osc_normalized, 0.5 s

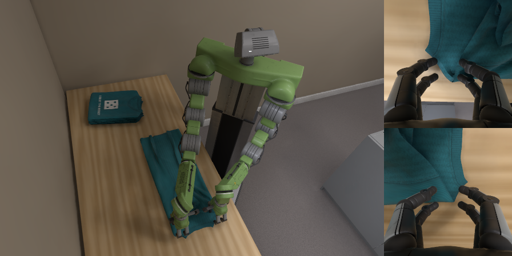R 646 -28 846, 0 0 -100, 71 71 0, 42, tips 19 -29 147, 18 29 147, -18 29 147, -18 -29 147. L 497 115 824, 0 0 -100, -71 -71 0, 41, tips 18 28 146, 18 -29 147, -18 -28 147, -18 29 147. Base. Camera 1102 121 2100, -64 -21 -74, -39 92 8

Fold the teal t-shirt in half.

[-0.014, 0.017, -0.017, 0.000, 0.000, 0.000, 0.34, 0.000, 0.000, 0.000, 0.000, 0.000, 0.000, 0.000, 0.000, 0.000, 0.000, 0.000, 0.000, -0.003, 0.003, 0.001, 0.000, 0.000, 0.000, 0.35, 0.000, 0.000, 0.000, 0.000, 0.000, 0.000, 0.000, 0.000, 0.000, 0.000, 0.000, 0.000, 0.000, 0.000, 0.000]
